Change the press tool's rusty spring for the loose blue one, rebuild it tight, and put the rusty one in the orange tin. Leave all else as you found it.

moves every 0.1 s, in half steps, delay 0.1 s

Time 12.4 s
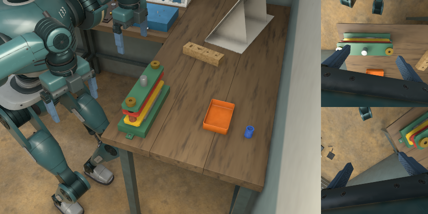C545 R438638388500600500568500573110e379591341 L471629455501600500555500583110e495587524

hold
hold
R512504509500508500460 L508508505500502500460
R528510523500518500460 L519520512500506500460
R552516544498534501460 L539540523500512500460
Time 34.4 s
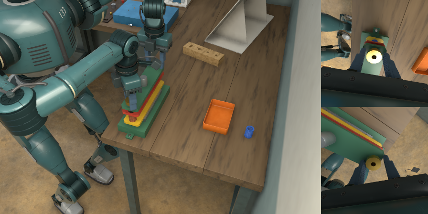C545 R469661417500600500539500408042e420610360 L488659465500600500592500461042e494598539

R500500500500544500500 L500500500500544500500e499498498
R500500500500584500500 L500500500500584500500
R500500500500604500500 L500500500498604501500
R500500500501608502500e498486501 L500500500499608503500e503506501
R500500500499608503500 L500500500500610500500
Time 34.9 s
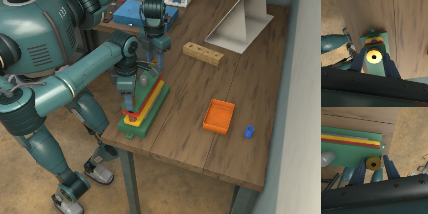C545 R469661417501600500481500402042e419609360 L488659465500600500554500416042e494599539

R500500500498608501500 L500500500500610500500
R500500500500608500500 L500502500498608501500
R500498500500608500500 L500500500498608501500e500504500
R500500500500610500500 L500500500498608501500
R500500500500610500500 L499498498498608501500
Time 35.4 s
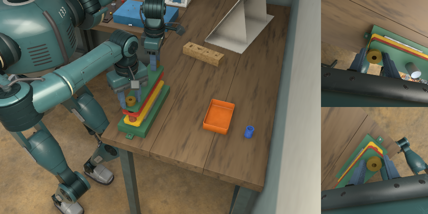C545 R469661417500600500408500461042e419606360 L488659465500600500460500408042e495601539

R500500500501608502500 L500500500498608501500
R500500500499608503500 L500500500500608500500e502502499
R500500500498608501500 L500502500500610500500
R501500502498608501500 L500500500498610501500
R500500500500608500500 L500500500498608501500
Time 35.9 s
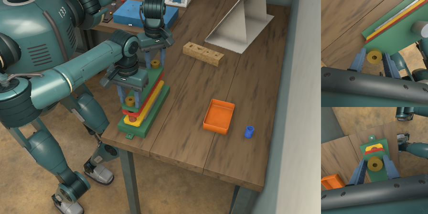C545 R469661417500600500417500555042e419603361 L488659464500600501401500483042e495603539

R500500500500610500500 L500500500498608501500e500502500
R500500500500610500500 L500500500498608501500
R500500500501608502500 L500500500498608501500
R500500500499608503500 L500500500500608500500
R500498500498608501500e497478506 L500500500500610500500e502502499
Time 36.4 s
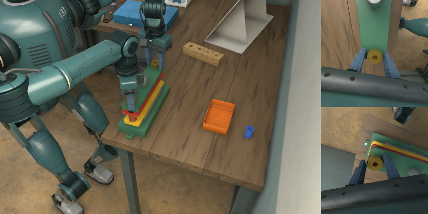C545 R469661417500600501500499600042e418600361 L488659465500600500431500572042e495605539

R501498502498608501500 L500500500498610501500
R501500502500608500500 L500500500498608501500
R500500500500608500500 L500500500500608500500
R499500498501608502500 L500500500500608500500e502504499
R500500500501610502500 L500500500498608501500
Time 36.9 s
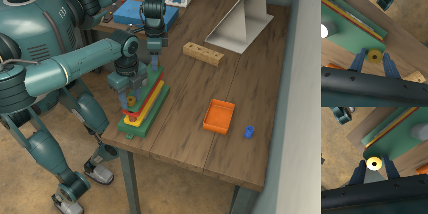C545 R469661417500600500583500556042e417595362 L488659465500600500522500598042e496606539

R501500502498610501500 L500500500498608501500
R500500500498608501500 L500500500500608500500e501502495
R500498500500600500500 L500500500500602500500
R500498500501564502500 L500498500500566500500
R500498500501526502500 L500500500
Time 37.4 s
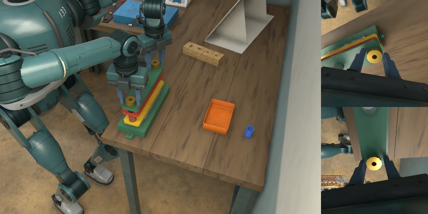C545 R469661417501600500594499467042e417590364 L488659465500600500591500541042e496608539

R500500500
R500500500500500500480 L500500500500500500480
R500502500 L500500500
hold
L500502500
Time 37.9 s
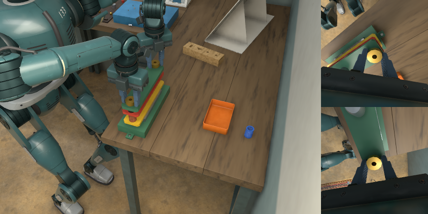C545 R469661417500600500593500462031e417590364 L488659465500600500593500536031e496608539

hold
hold
R502502499499456498500 L500502500501456502500
R502502499499412498500 L500502500501412502500e498492501
R502502499501392497500 L500502500502392499500
R502502499501390497500 L500502500502392499500
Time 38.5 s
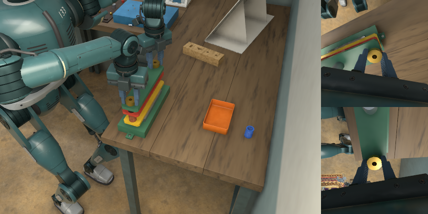C545 R469661417500600500600500501031e417593363 L488659465500600500572500570031e496607539

R501502497501390497500 L500502500502392499500
R501502497501390497500 L499502498502390499500e500494500
R499502498501390497500e499512494 L499502498503390501500
R499502498501390497500 L499502498503392501500
R499502498502390499500 L499502498502392499500e499490498
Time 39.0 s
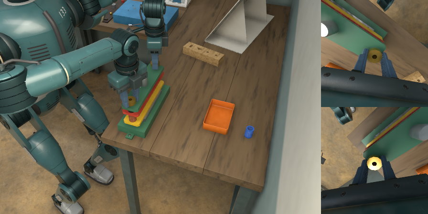C545 R469661417500600500555500583031e418597362 L488659465500600500482500598031e495606539

R499502498502390499500 L499502498502392499500
R499502498502390499500 L499502498503390501500
R499502498502390499500 L499502498503390501500
R498502497503390498500 L499502498503392501500e500490496
R498502497503390498500 L501502497503392501500
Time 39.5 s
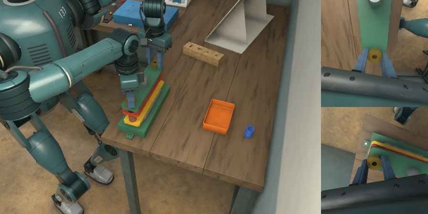C545 R470660417500600499461501592031e419602361 L488659465500600500408500539031e495604539

R498502497503390501500 L501502497503390501500
R498502497501390502500e502510499 L501502497503390501500
R500502496500390500500 L501502497502392499500
R500502496500390500500 L501502497502392499500e498486497
R500502496500390500500 L501502497502390499500
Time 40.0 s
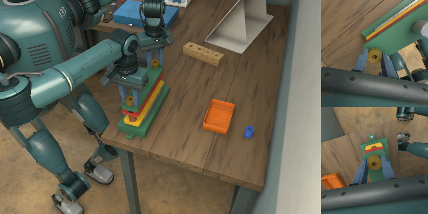C545 R469660417501600500402501519031e419605360 L488658465500600500416500446031e495602539

R500502496500390500500 L501502497502390499500
R500502496502390499500 L502502499502392499500
R500502496502392499500e498506497 L502502499503392501500e499490494
R500502496502392499500 L502502499503390501500
R500502496500390500500 L502502499504390500500
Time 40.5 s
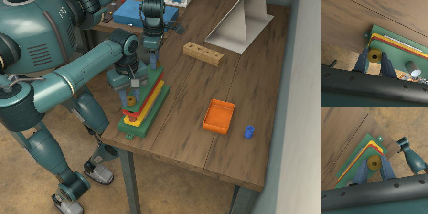C545 R469660417500600500429500429031e419607360 L488658465500600499498499400031e494600539

R500502496502390499500 L502502499504390500500
R500502496502390499500 L503500501504392500500e499488498
R500502496502390499500 L503500501502392499500
R500502496502398499500 L503500501504398500500
R500502496502434499500 L503500501503434501500
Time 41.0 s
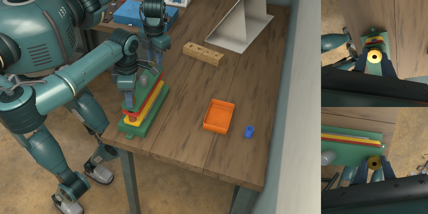C545 R469660417500600500519500402031e420610360 L488658464500600499582500443031e494598539

R501504497502472499500 L503500501503474501500
hold
hold
R501504497500500500511 L503502501502500499511
hold
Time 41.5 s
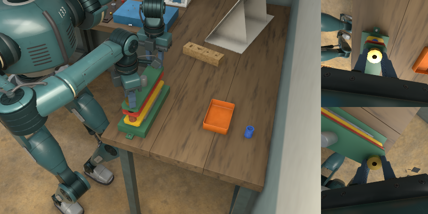C545 R469660417500600500539500408031e420611360 L488658464500600500592500460031e494598539

R501502497 L500500500
L498498501501500502500
R498500501502508499500 L500498500501508502500
R500500500500544500500 L500500500500544500500e500498500
R500500500500584500500 L500502500498584501500
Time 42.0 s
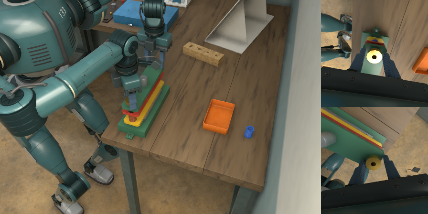C545 R469661417500600500534500406042e419611360 L488658465500600501590501456042e494598539

R501500502500604500500e498484501 L500500500498604501500
R500500500498608501500 L500500500498608501500
R500498500499608503500 L500500500500608500500e502504499
R500500500501608502500 L500500500500608500500
R500500500500608500500 L500500500498608501500
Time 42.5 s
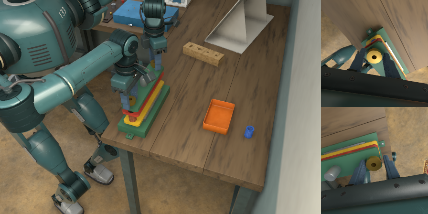C545 R469660417500600500445500417042e419607360 L488659465500600501518501402042e494600539

R500500500498608501500 L500500500498608501500e501506502
R500500500498608501500 L500500500498610501500
R500500500500610500500 L499500498498610501500
R500500500500610500500 L500502500498608501500
R500500500500608500500 L500500500498608501500e500502500
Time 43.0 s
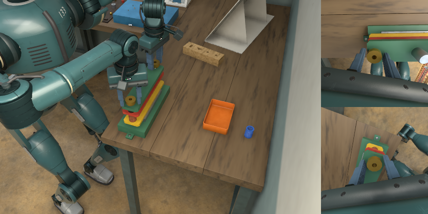C545 R469661417500600500400500500042e419605360 L488659465499600500428500431042e495602539

R500500500500608500500 L500500500500608500500
R500500500501608502500 L502500499500608500500
R500500500499608503500 L500500500498608501500
R500500500498608501500 L500500500498608501500e500504504
R500498500498608501500 L500500500498608501500
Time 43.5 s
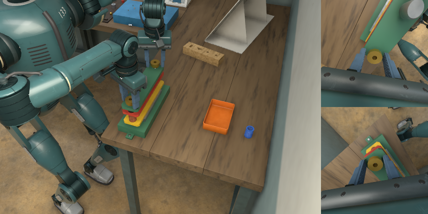C545 R469661417500600500444500583042e418602361 L488658465500600500402500521042e495604539

R500500500500610500500 L500500500498610501500
R501500502500610500500 L500500500498610501500
R500500500500608500500 L500500500498608501500e500502500
R500500500501608502500 L500500500500608500500
R500500500499608503500 L500500500500608500500
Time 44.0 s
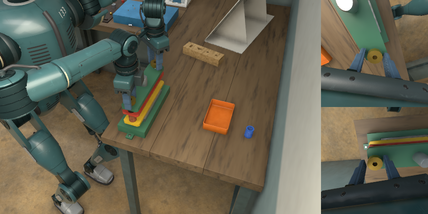C545 R469661417501600500538499592042e418598361 L488659465500600500464500593042e495605539

R501498502499608503500 L500500500498608501500
R501498502500602500500 L500500500498602501500e500502500
R500498500500566500500 L500498500500566500500
R499500498
L500500500
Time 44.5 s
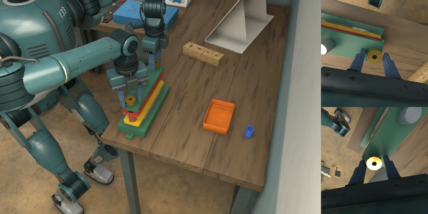C545 R469660417500600500592499539042e417595362 L488658465500600500540500592042e496606539

R500500500500500500480 L500502500500500500480
hold
R500502500
hold
hold
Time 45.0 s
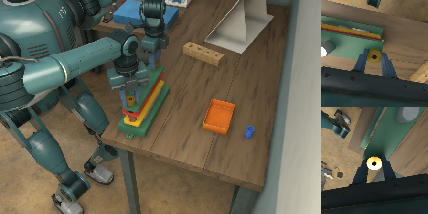C545 R469660417500600501592499538031e417595362 L488658465500600501540500592031e496606539

hold
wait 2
R500502500500456500500 L499500498500456500500
R500502500500412500500 L499500498500412500500
R500502500500392500500e502514496 L499500498500392500500
R499502498499390498500 L499500498502392499500
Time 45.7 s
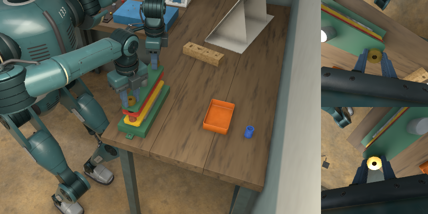C545 R470660417500600500563500578031e418597362 L488658465500600500492500600031e496606539

R497502499501390497500 L499500498502390499500e498488501
R497502499502392499500 L499500498502390499500
R497502499502392499500 L499500498502390499500
R498502497502390499500 L499500498502390499500
R498502497502390499500e499510494 L499500498503390501500e499490494
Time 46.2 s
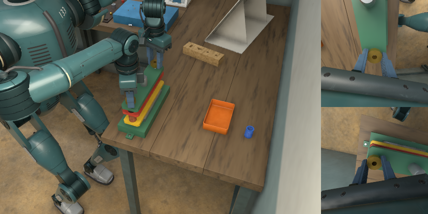C545 R470660417500600500470500595031e419602361 L488658465500600499413500548031e495604539

R498502497502390499500 L501500497503390501500
R498502497502392499500 L501500497503392501500
R497502495502392499500 L501500497503392501500
R497502495502392499500 L501500497503390501500e499488498
R499502494500392500500 L501500497502390499500
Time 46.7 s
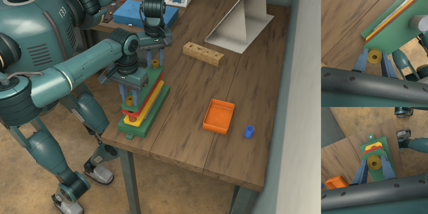C545 R470660417501600500404501528031e419605360 L488658465500600500411500454031e495602539

R499502494500392500500 L502500499502390499500
R499502494500390500500 L502500499502390499500
R499502494500390500500e499506498 L502500499502390499500e498488497
R500502493500392500500 L502500499503392501500
R501502495502392499500 L502498499503392501500
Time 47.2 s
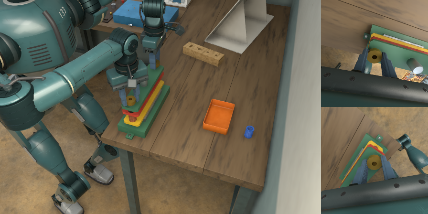C545 R469660417500600500423500436031e419607360 L488658465500600499489499401031e494600539

R501500495502392499500 L502498499504390500500
R501498495502392499500 L502496499504390500500e499484494
R501498495501392497500 L502496499502392499500
R502496496501392497500 L502496499499392498500
R502496496499398498500e501498502 L500496500500398500500
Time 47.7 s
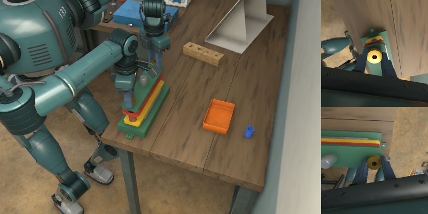C545 R469660417500600501511501401031e419610360 L488658465500600500576500436031e494598539

R501496497499436498500 L500498500502434499500
R501498497499476498500
L500500500500496500500
hold
R502496499 L500498500500502500500
